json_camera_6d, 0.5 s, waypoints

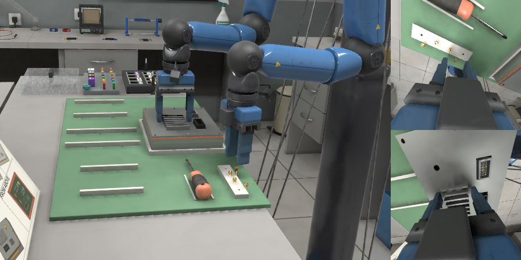R -58 -36 1308, -5 94 33, 98 -3 21, 71. L 96 57 1106, -5 94 33, -45 -32 83, 41. Base. Camera 1342, 5 -94 -34
{"right": {"position": [-0.058, -0.036, 1.308], "rotation": [-0.205, -0.336, 0.919, 0.978, -0.025, 0.209], "gripper": 0.071}, "left": {"position": [0.096, 0.057, 1.106], "rotation": [-0.890, 0.113, -0.442, -0.454, -0.318, 0.833], "gripper": 0.041}, "base": [0.000, 0.000, 0.000]}

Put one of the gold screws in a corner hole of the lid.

{"right": {"position": [-0.058, -0.058, 1.306], "rotation": [-0.204, -0.336, 0.920, 0.978, -0.022, 0.209], "gripper": 0.071}, "left": {"position": [0.096, 0.057, 1.106], "rotation": [-0.890, 0.113, -0.442, -0.454, -0.317, 0.833], "gripper": 0.041}, "base": [0.000, 0.000, 0.000]}
